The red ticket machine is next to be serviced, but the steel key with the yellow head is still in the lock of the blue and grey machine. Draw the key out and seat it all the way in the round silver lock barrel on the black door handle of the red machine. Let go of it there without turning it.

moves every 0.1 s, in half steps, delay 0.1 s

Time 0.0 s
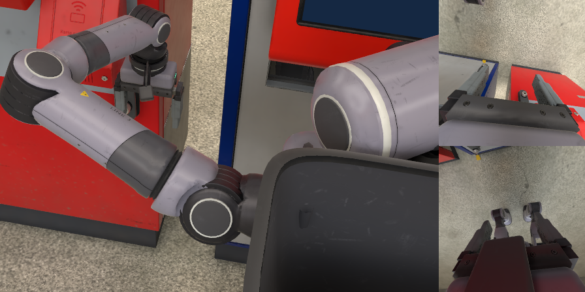C545 R582730474499600500599501484094e655680463 L480737503500600500401500516094e446666441

hold
R500504500 L500504500
R500510500e500510500 L500510500e500510500
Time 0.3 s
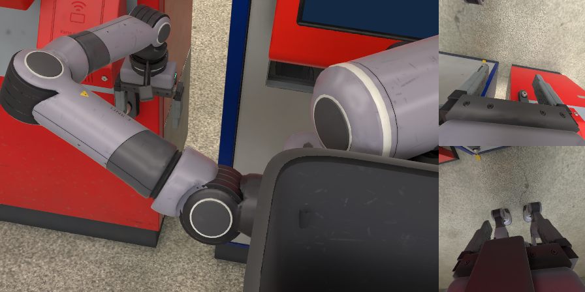C545 R582730474499600500599501484094e655680463 L480737503500600500401500516094e446666441

R500522500e500522500 L500522500e500524500
R500532500e500534500 L500532500e500534500
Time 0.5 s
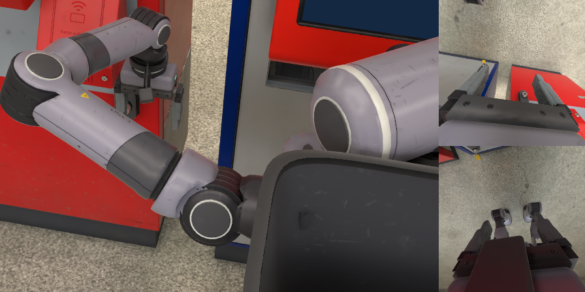C545 R583732474499600500599501484094e655681463 L480739503500600500401500516094e446667441

R500540500e500540500 L500540500e500538500
R500548500e500544500 L500548500e500542502
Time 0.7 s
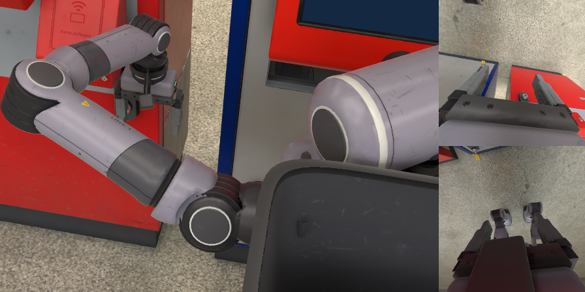C545 R582736474499600500599501484094e655684463 L480743503500600500401500516094e446671441

R500552500e500546500 L500552500e500544502
R500546500e500544500 L500546500e500544500
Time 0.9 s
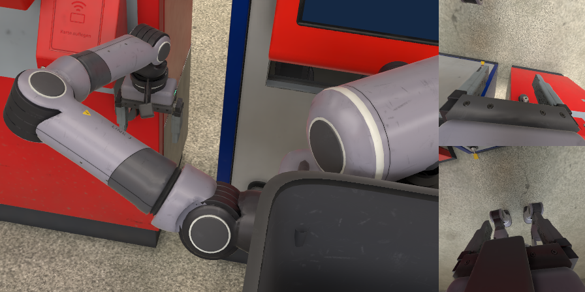C545 R582742474499600500599501484094e655689463 L480748503500600500401500516094e446675441

R500542500e500544500 L500542500e500542500
R500542500e500542500 L500542500e500542500
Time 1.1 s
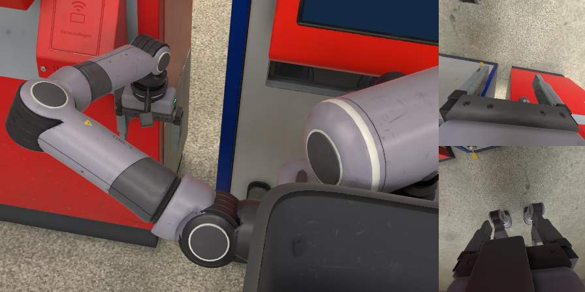C545 R582747474499600500599501484094e655694463 L480753503500600500401500516094e446680442

R500542500e500542500 L500542500e500542500
R500538500e500540500 L500540500e500542500
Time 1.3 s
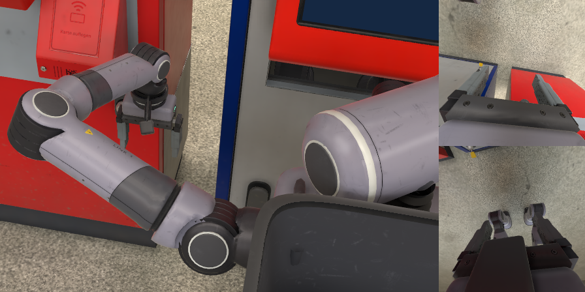C545 R582752474499600500599501484094e655699463 L480758503500600500401500516094e446685442

R500538500e500540500 L500540500e500540500
R500538500e500540500 L500538500e500540500
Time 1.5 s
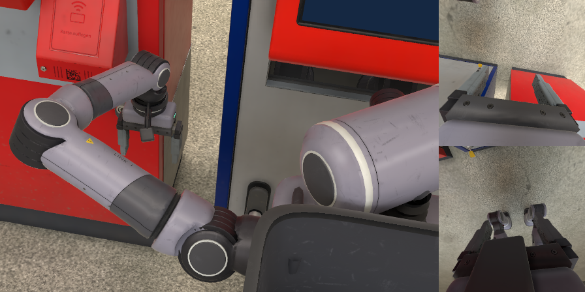C545 R583756474499600500599501484094e655704463 L480763503500600500401500516094e446689442

R500540500e500540500 L500538500e500540500
R500542500e500540500 L500540500e500540500
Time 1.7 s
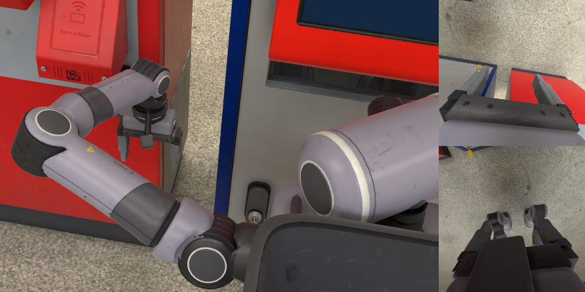C545 R583760474499600500599501484094e655708463 L480767503500600500401500516094e446694442

R500542500e500540500 L500540500e500540500
R500538500e500540500 L500540500e500540500
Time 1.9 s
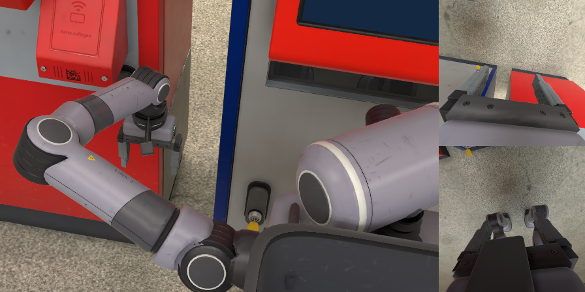C545 R583765474499600500599501484094e655712463 L480772503500600500401500516094e446698442

R500538500e500540500 L500540500e500540500
R500540500e500540500 L500540500e500540500
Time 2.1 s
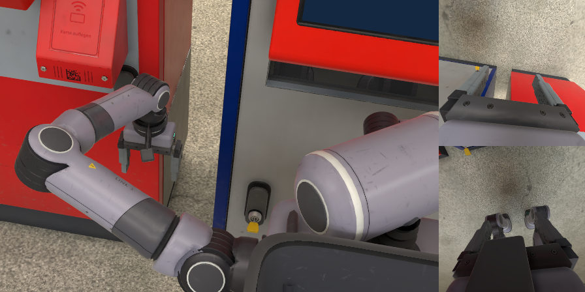C545 R583769474499600500599501484094e655717463 L480776503500600500401500516094e446703442

R500540500e500538500 L500538500e500540500
R500538500e500538500 L500538500e500540500
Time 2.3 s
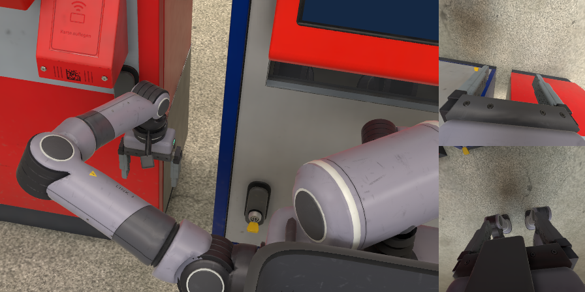C545 R583774474499600500599501484094e655721463 L480780503500600500401500516094e446707442

R500536500e500538500 L500536500e500538498
R500528500e500534500 L500528500e500538498
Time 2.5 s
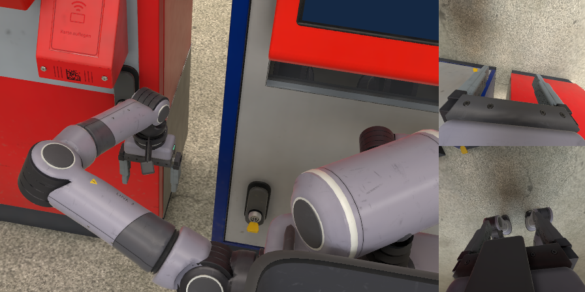C545 R583778474499600500599501484094e655726463 L480785503500600500401500516094e446711442

R500518500e500522500 L500518500e500526498
hold
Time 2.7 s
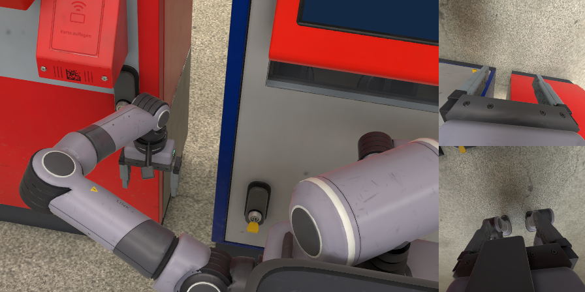C545 R583781474499600500599501484094e655730463 L480787503500600500401500516094e446716441

hold
hold
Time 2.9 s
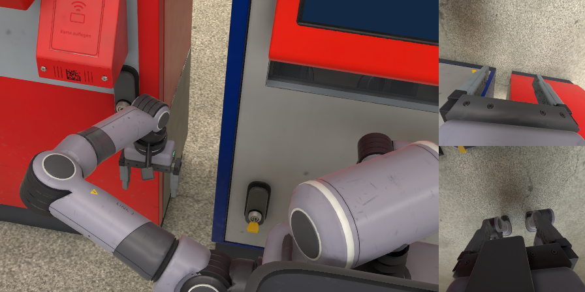C545 R583781474499600500599501484094e655731463 L480788503500600500401500516094e446717441

hold
hold
L500504502504500499500
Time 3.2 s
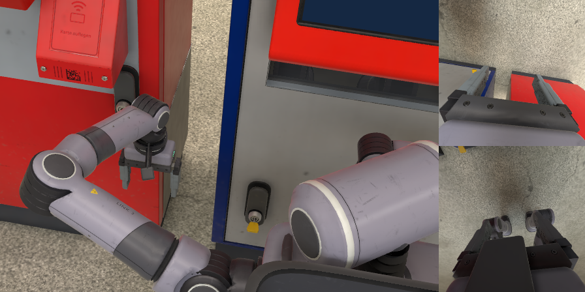C545 R583781474499600500599501484094e655730463 L480788503500600500401500516094e446717441

L502508502510502496500
L505514505519504495500
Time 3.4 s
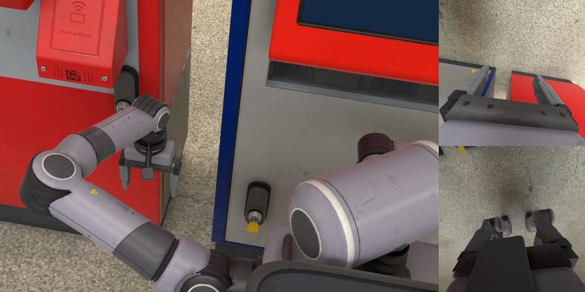C545 R583781474499600500599501484094e655730463 L480788503500600501401500516094e446717441

L509522509530504495500
L512528510534506497500
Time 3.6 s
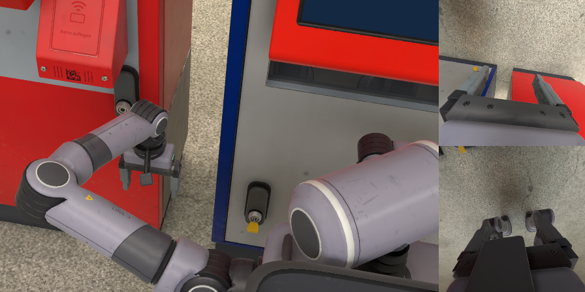C545 R583781474499600500599501484094e655730463 L481789504502600508402501518094e444721438

L516530512536508498500
L521534515539508502500
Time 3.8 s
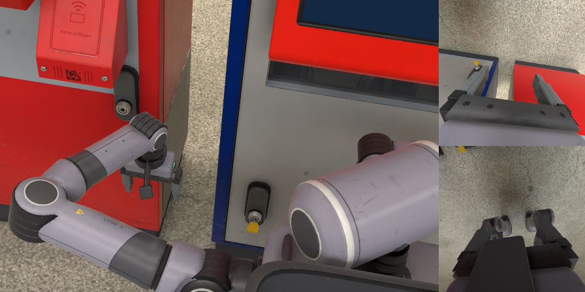C545 R583781474499600500599501484094e655731463 L482792505504598520402499520094e440728434

L526544520546508507500e497650466
L530552524549510512500e505612471
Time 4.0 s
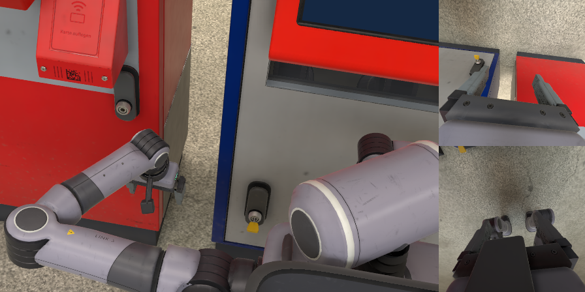C545 R583781474499600500599501484094e655731463 L484796506504594534403496523094e438743430

L532556521548512519500
L538556524546514523500
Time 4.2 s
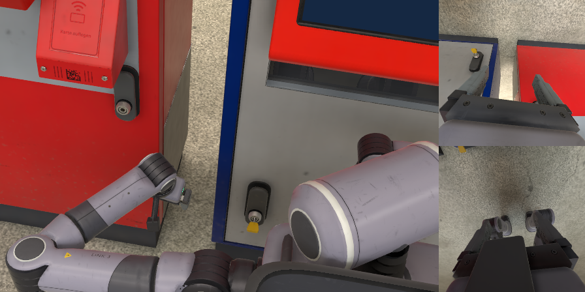C545 R583781474499600500599501484094e655731463 L487802508502586550404487524094e438756426

L543558526545514527500
L547560525543516530500
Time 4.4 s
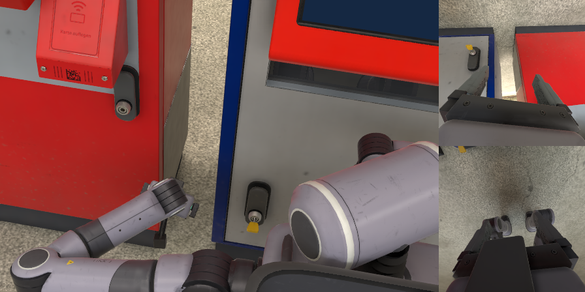C545 R583781474499600500599501484094e655731463 L491809511497576565407475526094e440764426

L549564525540518532500
L549566525536518535500
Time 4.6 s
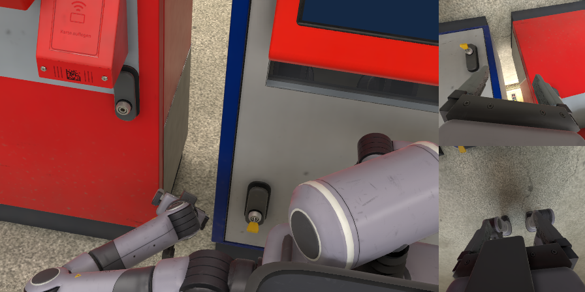C545 R583781474499600500599501484094e655731463 L496816514494565576412461526094e445777424

L550566524534520537500
L552566524533522539500
